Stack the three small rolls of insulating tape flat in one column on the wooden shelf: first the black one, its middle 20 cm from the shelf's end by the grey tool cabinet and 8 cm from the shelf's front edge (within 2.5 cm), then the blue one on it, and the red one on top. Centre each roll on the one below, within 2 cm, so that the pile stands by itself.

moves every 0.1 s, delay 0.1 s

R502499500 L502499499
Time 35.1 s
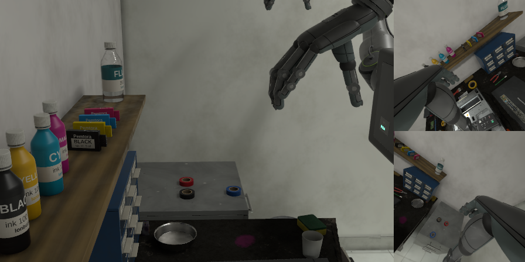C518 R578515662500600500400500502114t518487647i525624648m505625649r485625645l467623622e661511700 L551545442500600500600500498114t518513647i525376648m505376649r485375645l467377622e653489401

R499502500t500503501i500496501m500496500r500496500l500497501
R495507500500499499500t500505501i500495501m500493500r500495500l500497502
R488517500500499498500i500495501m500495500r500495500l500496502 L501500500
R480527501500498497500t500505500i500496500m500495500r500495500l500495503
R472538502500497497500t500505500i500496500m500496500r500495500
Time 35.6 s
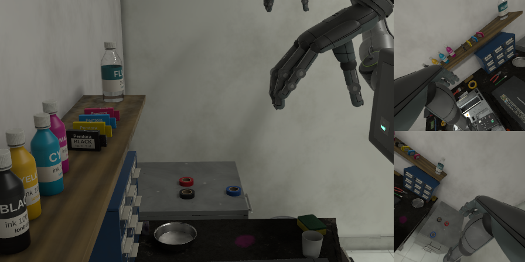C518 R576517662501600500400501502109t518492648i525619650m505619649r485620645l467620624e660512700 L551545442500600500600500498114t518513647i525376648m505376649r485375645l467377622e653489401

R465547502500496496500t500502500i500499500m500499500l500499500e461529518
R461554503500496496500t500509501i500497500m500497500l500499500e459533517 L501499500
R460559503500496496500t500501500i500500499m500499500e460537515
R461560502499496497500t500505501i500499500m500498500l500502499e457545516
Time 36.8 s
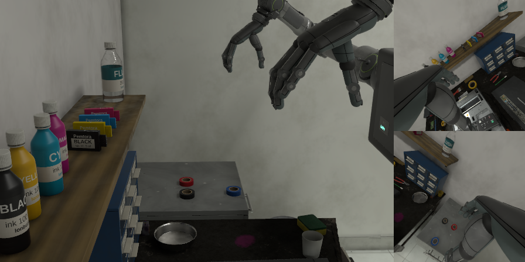C518 R540571664510599497401509490100t518497648i525615650m505614649r485616645l468613627e623555712 L551545442500600500600500498114t518513647i525376648m505376649r485375645l467377622e653489401

R466563502498499503500
R466563502498500503500
R466564502498500503500
R466564501498500504500
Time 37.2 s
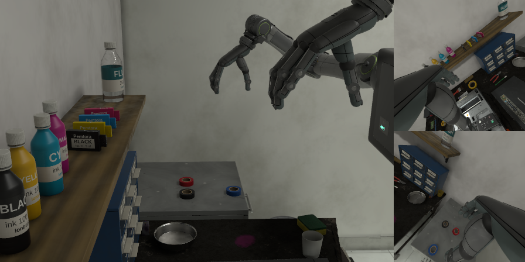C518 R528592665507600494401507489100t518497648i525615650m505614649r485616645l468613627e615576710 L551545442500600500600500498114t518513647i525376648m505376649r485375645l467377622e653489401

R467564501499500504500
R468564501499501504500
R468564501500501504500
R468564500500502504500
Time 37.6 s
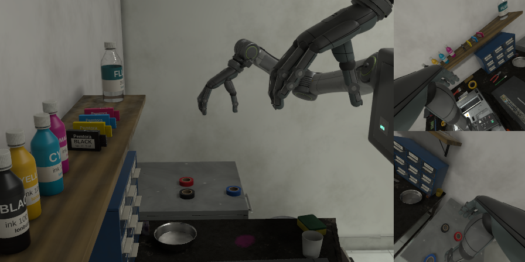C518 R517613665504600492401503488100t518497648i525615650m505614649r485616645l468613627e610598703 L551545442500600500600500498114t518513647i525376648m505376649r485375645l467377622e653489401

R468565499500502504500
R468565499501503504500
R468565499501503504500
R469565499502503504500
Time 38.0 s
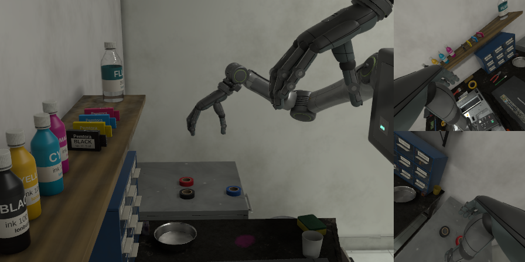C518 R506635665501600491400500490100t518497648i525615650m505614649r485616645l468613627e606617693 L551545442500600500600500498114t518513647i525376648m505376649r485375645l467377622e653489401

R470566499503503504500
R471566498503503504500
R472567498504503504500
R475565497504503503500
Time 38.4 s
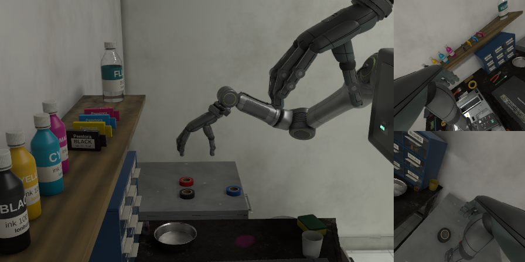C518 R496656664497600492400496493100t518497648i525615650m505614649r485616645l468613627e603631680 L551545442500600500600500498114t518513647i525376648m505376649r485375645l467377622e653489401

R479563497505504503500
R484557498
R490549499504503502500
R495538500
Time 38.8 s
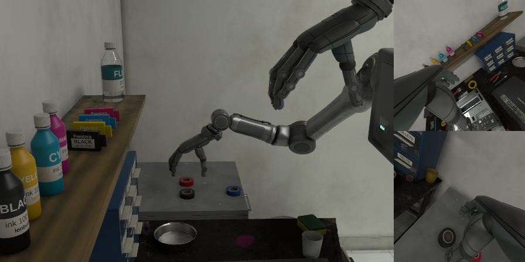C518 R488677663494600496400494497100t518497648i525615650m505614649r485616645l468613627e600641668 L551545442500600500600500498114t518513647i525376648m505376649r485375645l467377622e653489400

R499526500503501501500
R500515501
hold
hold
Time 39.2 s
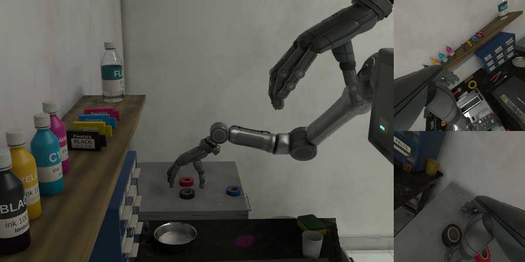C518 R487688663493600499400493498100t518497648i525615650m505614649r485616645l468613627e600645663 L551545442500600500600500498114t518513647i525376648m505376649r485375645l467377622e653489400

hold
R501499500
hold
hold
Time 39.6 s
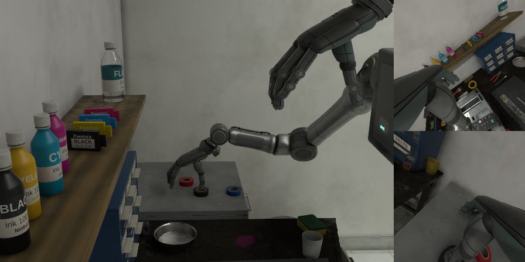C518 R487689663493600500400493498100t518497648i525615650m505614649r485616645l468613627e600645663 L551545442500600500600500498114t518513647i525376648m505376649r485375645l467377622e653489400

R501498500
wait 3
R506499501
R512499503
R522499506
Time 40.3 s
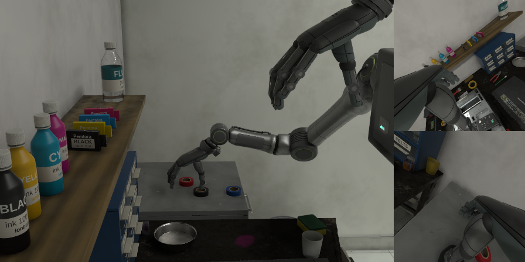C518 R487688663493600500400493498100t518497648i525615650m505614649r485616645l468613627e601645663 L551545442500600500600500498114t518513647i525376648m505376649r485375645l467377622e653489400

R529500509
R532500510
R531500510
R524500507
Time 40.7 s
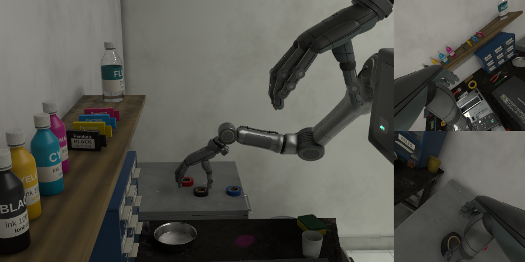C518 R496688666493600500400493498100t518497648i525615650m505614649r485616645l468613627e608646667 L551545442500600500600500498114t518513647i525376648m505376649r485375645l467377622e653489400

R517499505
R510499503
R505499501
hold
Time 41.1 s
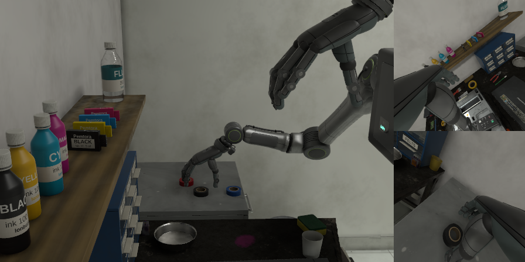C518 R501688668493600500400493498100t518497648i525615650m505614649r485616645l468613627e615646670 L551545442500600500600500498114t518513647i525376648m505376649r485375645l467377622e653489401

hold
hold
R501506500t500505500i500498499m500497500r500497500l499496502
R501512500t500509500i500495499m500493500r500493500l500492503
R501518500t500511500i500492500m500490500r500490500l500490502
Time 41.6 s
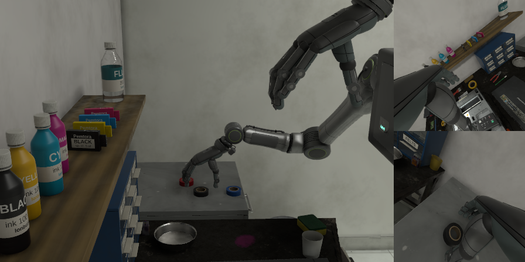C518 R501689668493600500400493498096t518500648i525613649m505613649r485614645l467611628e615646670 L551545442500600500600500498114t518513647i525376648m505376649r485375645l467377622e653489401

R500519500t500511500i500490500m500489500r500489500l500490501
R501515500t500511500i500489500m500489500r500489500l499491499
R501510500t500512500i500489500m500489500r500489500
Rt500511500i500489500m500489500r500489500l500495499
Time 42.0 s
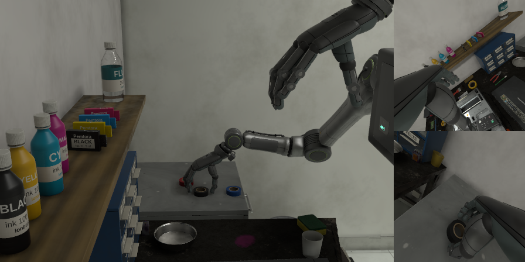C518 R501695668493600500400493498069t518513648i525601649m505599649r485600645l467596630e615648668 L551545442500600500600500498114t518513647i525376648m505376649r485375645l467377622e653489401

Rt500510500i500489500m500489500r500489500
Rt500502500i500495500m500499500r500495500l500495500
R500500500t500497500i500495500r500495500
Rt500501500i500499500m500498499r500497500l500496500
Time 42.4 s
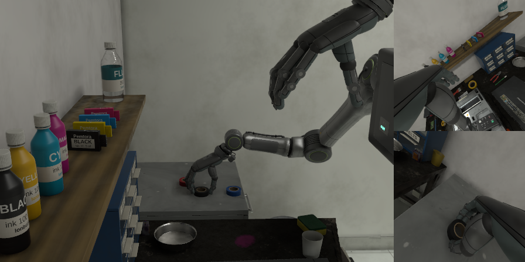C518 R501696668493600500400493498055t518519648i525591649m505593650r485590645l467591630e615648668 L551545442500600500600500498114t518513647i525376648m505376649r485375645l467377622e653489401

Rt500504500
Rt500506500
Ri500499500r500499500
R501497500i500498500m500497500r500499500l500499500
R501493500
R501486500r500499500
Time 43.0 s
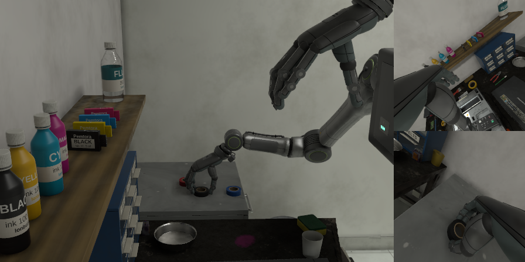C518 R501696668493600500400493498055t518519648i525591649m505592649r485586645l467588630e615648668 L551545442500600500600500498114t518513647i525376648m505376649r485375645l467377622e653489401

R501476499501499501500
R500469497502498501500
R499465494503497501500
R499469493502497501500
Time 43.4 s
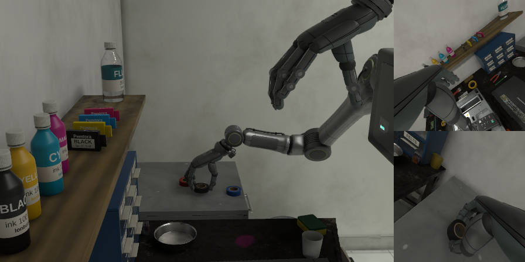C518 R501690668493600501400493497055t518519648i525591649m505592650r485585645l467587630e615647670 L551545442500600500600500498114t518513647i525376648m505376649r485375645l467377622e653489401

R499476493502497500500
R500484495501498500500
hold
hold
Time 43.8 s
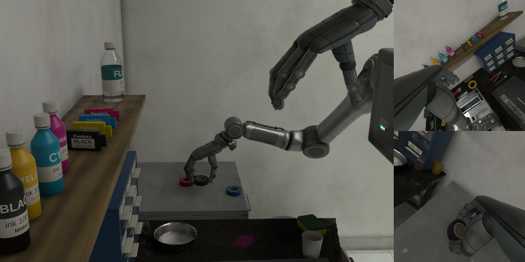C518 R501682666492600503400492494055t518519648i525591649m505592650r485585645l467587630e614645671 L551545442500600500600500498114t518513647i525376648m505376649r485375645l467377622e653489401

hold
hold
R500493497500499500500
R499486493501498501500
R497473485501497501500
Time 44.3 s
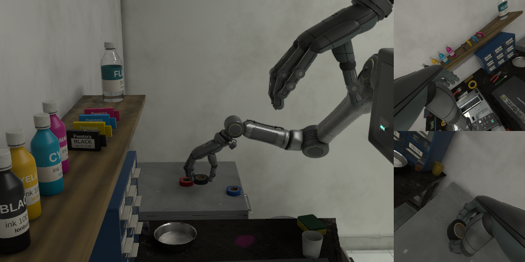C518 R501681665492600503401492493055t518519648i525591649m505592650r485585645l467587630e614645672 L551545442500600500600500498114t518513647i525376648m505376649r485375645l467377622e653489401

R496463477502496502500
R494453469502495502500
R493447462502494503500
R492443457502493503500
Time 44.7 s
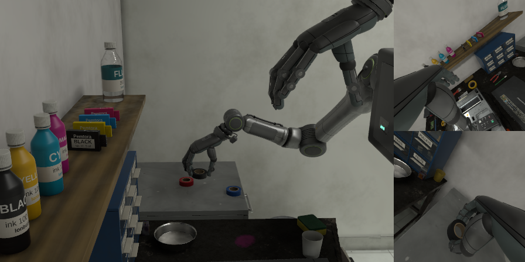C518 R499671659490599504401491489055t518519648i525591649m505592650r485585645l467587630e611644671 L551545442500600500600500498114t518513647i525376648m505376649r485375645l467377622e653489401

R492442455502492503500
R492443454502493503500
R492443454501493504500
R493444454501493504500
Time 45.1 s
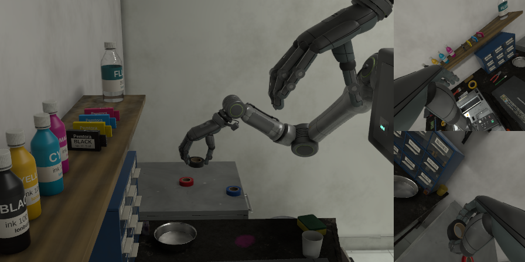C518 R496653645486599506403487481055t518519648i525590649m505592650r485585645l467587630e601642667 L551545442500600500600500498114t518513647i525376648m505376649r485375645l467377622e653489401

R493443453501493504500
R493444453501493504500
R493443453501494504500
R493444453501494504500
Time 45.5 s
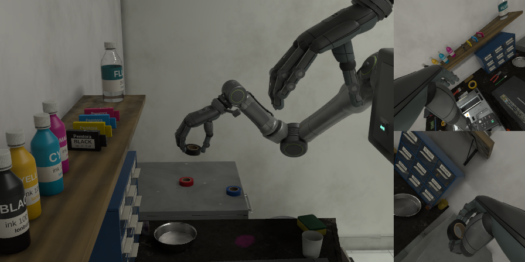C518 R494635630481598506405483474055t518519648i525590649m505592650r485585645l467587630e589639660 L551545442500600500600500498114t518513647i525376648m505376649r485375645l467377622e653489401

R494443453501494504500
R494444453501494505500
R494444453500494505500
R493445453500494505500
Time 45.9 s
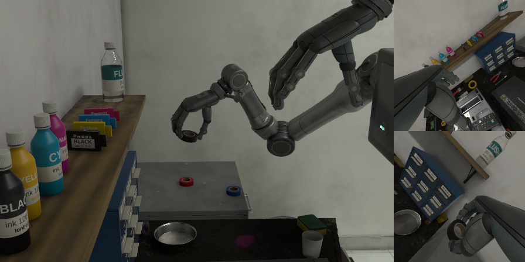C518 R491617615476597506408479467055t518519648i525590649m505592650r485585645l467587630e575634649 L551545442500600500600500498114t518513647i525376648m505376649r485375645l467377622e654489401

R493444452500494504500
R492445452500494504500
R491446452500494504500
R489447452500494503500
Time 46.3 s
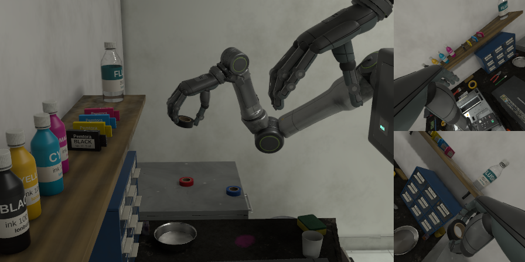C518 R488599599471596504411475461055t518519648i525590649m505592650r485585645l467587630e561625635 L551545442500600500600500498114t518513647i525376648m505376649r485375645l467377622e654489400

R486448452500495503500
R481450451500495502500
R476452451500496501500
R470456451500496500500
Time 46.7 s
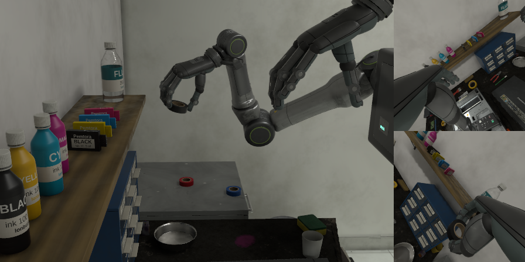C518 R483583583468595502415472456055t518519648i525590649m505592650r485585645l467587630e550613620 L551545441500600500600500498114t518513647i525376648m505376649r485375645l467377622e654489400

R464460452500497498500
R458466454500498497500
R453471457500500496500
R449478462499502496500
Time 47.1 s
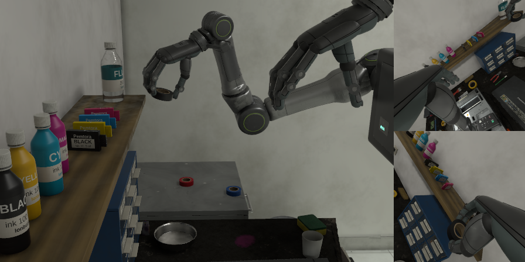C518 R472569566470595502416475452055t518519648i525590649m505592650r485585645l467587630e542596605 L551545441500600500600500498114t518513647i525376648m505376649r485375645l467377622e654489401

R447485467498503496500
R448492476498504496500
R451499483497506495500
R455506490496507495500
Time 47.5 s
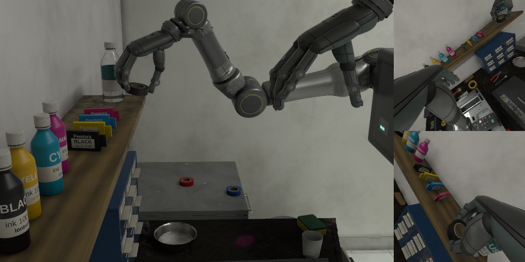C518 R456564554477597502413480454055t518519648i525590649m505592650r485585645l467587630e538579595 L551545441500600500600500498114t518513647i525376648m505376649r485375645l467377622e654489401

R460514495496508493500
R467520499496508492500
R478523502496508491500
R488524503496507492500
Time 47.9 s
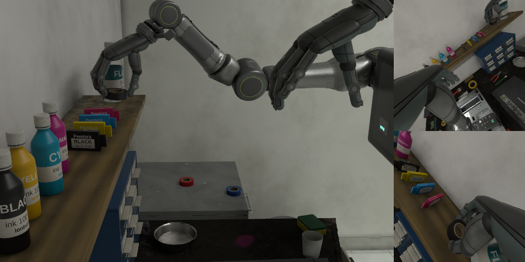C518 R442567550486599500409487462055t518519648i525590649m505592650r485585645l467587630e537564590 L551545441500600500600500498114t518513647i525376648m505376649r485375645l467377622e654489401

R496523503
R499521503
R501516503
R501511503500500500500
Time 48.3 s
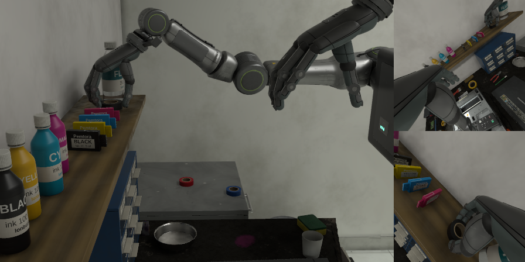C518 R439575550493600498406493468055t518519648i525590649m505592650r485585645l467587630e537561589 L551545441500600500600500498114t518513647i525376648m505376649r485375645l467377622e654489401

R502506502
hold
hold
hold
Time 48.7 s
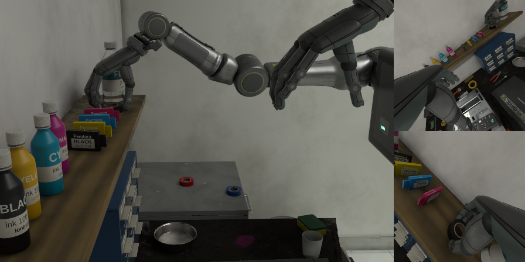C518 R439576551493600498406493468054t518519648i525591649m505592650r485585645l467587630e537562589 L551545441500600500600500498114t518513647i525376648m505376649r485375645l467377622e654489401

hold
R501503502
R501501502500501500500t500502500i500499500m500498500
Rt500499500i500501500m500501500
Rr500501500l500501500
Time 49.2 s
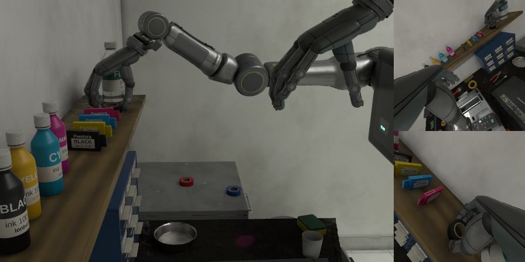C518 R439576550493600498406493468055t518519648i525591649m505592650r485585645l467587630e537562589 L551545441500600500600500498114t518513647i525376648m505376649r485375645l467377622e654489401

Rt500499500i500501500m500501500
Rt500499500i500501500m500501500r500502500l500502500
Rt500497500i500502500m500502500r500503500l500503500
Rt500493500i500506500m500506500r500507500l500507500
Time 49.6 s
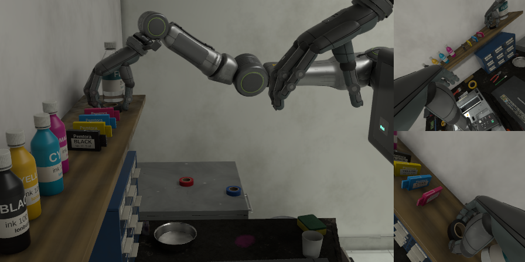C518 R439576550493600498405493468057t518518648i525592649m505594650r485587645l467589630e537562589 L551545441500600500600500498114t518513647i525376648m505376649r485375645l467377622e654489401

R502500502t500488500i500509500m500508500r500513500l501510500
R502495502t500484500i500511500m500510500r500516500l501514500
R502489503500499501500t500481499i500511500m500510500r500516500l500513499
R505479502500497504500t500483499i500511500m500510500r500514500l500511498
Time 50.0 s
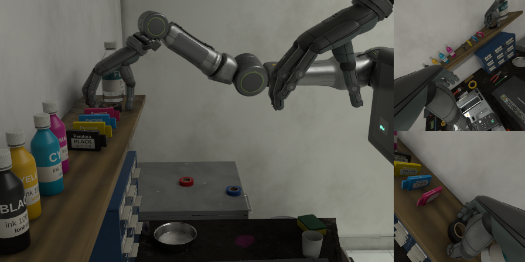C518 R439576550494600498405493468080t518506648i525603650m504604650r485602645l468603630e537562589 L551545441500600500600500498114t518513647i525376648m505376649r485375645l467377622e654489401

R509470502501495508500t500492500i500510500m500509500r500511500l500508497
R519471502501493511500t500499500m500506499l500507497
R528477504502492511500l499506498
R535484506502491510500t500502500l500502500
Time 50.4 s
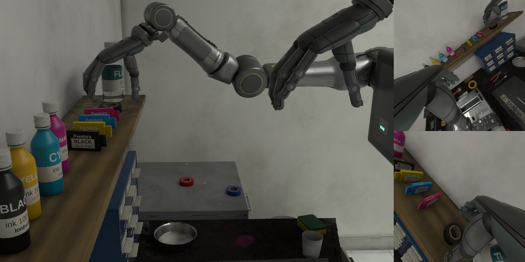C518 R442567551485599499408485463101t518495648i525614650m504614649r485615645l468613627e537563591 L551545441500600500600500498114t518513647i525376648m505376649r485375645l467377622e654489401

R540490509502492508500
R545496515502492506500l501500500
R550503520501493505500l500502499
R554510529501494505500l499503499
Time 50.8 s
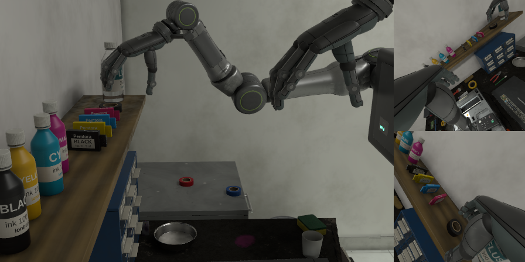C518 R454564554475597499414477455100t518496648i525614650m504615649r485615645l468614627e538578595 L551545441500600500600500498114t518513647i525376648m505376649r485375645l467377622e654489401

R557516536500496505500
R556522543499498504500
R553527547499500503500
R548533549
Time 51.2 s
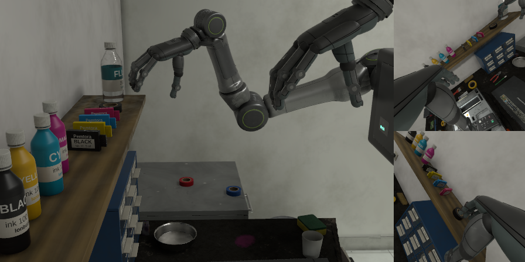C518 R471569565468595497418471451100t518496648i525614650m504615649r485615645l467616626e542595605 L551545441500600500600500498114t518513647i525376648m505376649r485375645l467377622e654489400

R543537550500502500500
R538541550500503499500
R535544550499503498500
R532547550499504497500
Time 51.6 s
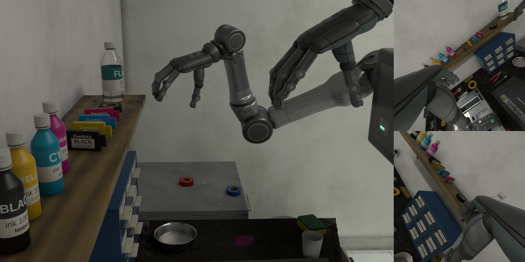C518 R484581581466594498417469453100t518496648i525614650m504615649r485615645l467616626e549611619 L551545441500600500600500498114t518513647i525376648m505376649r485375645l467377622e654489400

R530549550499505497500
R528550550500505496500
R527550549500505496500
R526550548500505496500
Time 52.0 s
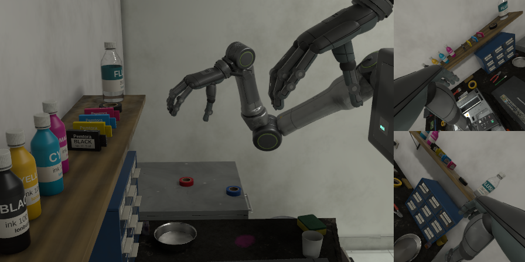C518 R493597597469595499414471458100t518496648i525614650m504615649r485615645l467616626e561624636 L551545442500600500600500498114t518513647i525376648m505376649r485375645l467377622e654489400

R526550548500506496500
R526550548500506495500
R526550548500507495500
R527550547500507495500
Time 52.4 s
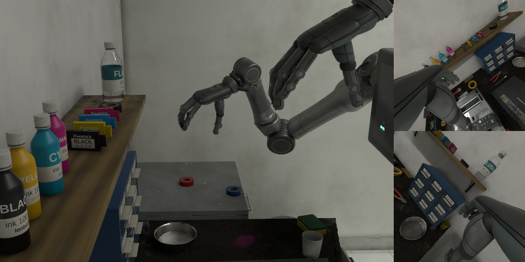C518 R501613612473596500410475463100t518496648i525614650m504615649r485615645l467616626e577633653 L551545442500600500600500498114t518513647i525376648m505376649r485375645l467377622e653489400

R527550547500507495500
R527550547500506495500
R527550547500506495500
R527550547500507495500
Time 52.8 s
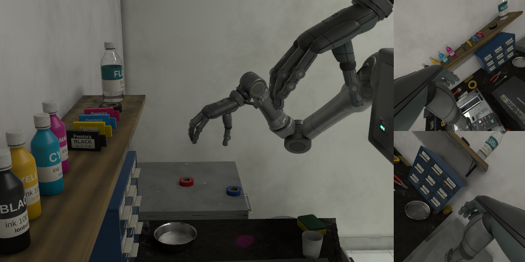C518 R510630627478598502407480470100t518496648i525614650m504615649r485615645l467616626e596638667 L551545442500600500600500498114t518513647i525376648m505376649r485375645l467377622e653489400

R527550547500507495500
R528550546500507495500
R528550546500507495500
R528550545500508496500
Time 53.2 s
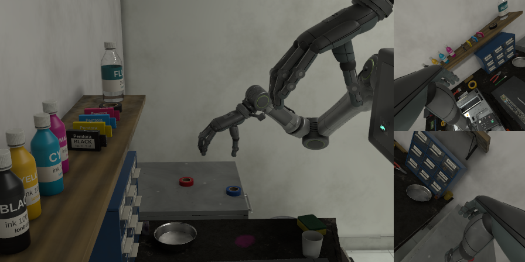C518 R518647643484599503404485477100t518496648i525614650m504615649r485615645l467616626e615639679 L551545442500600500600500498114t518513647i525376648m505376649r485375645l467377622e653489400

R528551545500508496500
R528552544499508496500
R527552543499508496500
R525552540498508496500
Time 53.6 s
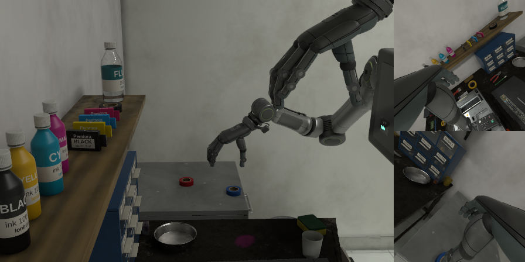C518 R527663657489599504402490486100t518496648i525614650m504615649r485615645l467616626e633638685 L551545442500600500600500498114t518513647i525376648m505376649r485375645l467377622e653489401

R522552535498508497500
R518549527498507498500
R513543518498506499500
R508533509498504500500
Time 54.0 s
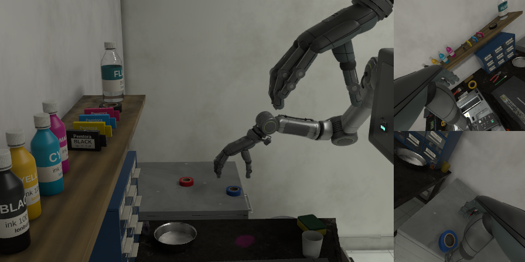C518 R534680668493600502400493495100t518496648i525614650m504615649r485615645l467616626e645638686 L551545442500600500600500498114t518513647i525376648m505376649r485375645l467377622e653489401

R503523504498503501500
R501514501
hold
hold
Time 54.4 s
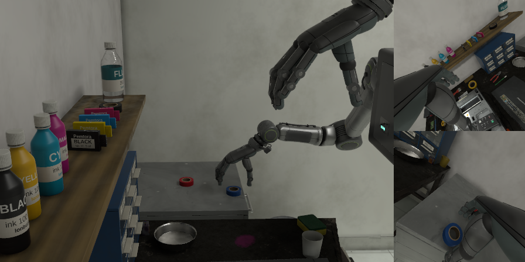C518 R535688670493600500400493498100t518496648i525614650m504615649r485615645l467616626e649642683 L551545442500600500600500498114t518513647i525376648m505376649r485375645l467377622e653489401

R501499500
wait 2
R501505500t500505500i500499499m500497500r500498500l500499501
R500512499t500508500i500495499m500493500r500494500l500496502
R500518499t500511500i500492499m500490500r500491500l500493503
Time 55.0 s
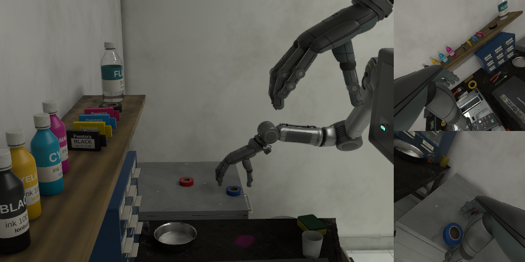C518 R535689670493600500400493498096t518499648i525613649m504613649r485614645l467615626e649642683 L551545442500600500600500498114t518513647i525376648m505376649r485375645l467377622e653489401

R500519499t500511500i500490500m500489500r500489500l500492503
R500515499t500511500i500490500m500489500r500489500l500490502
R501510500t500511500i500489500m500489500r500489500l500489501
Rt500511500i500489500m500489500r500489500l500490500
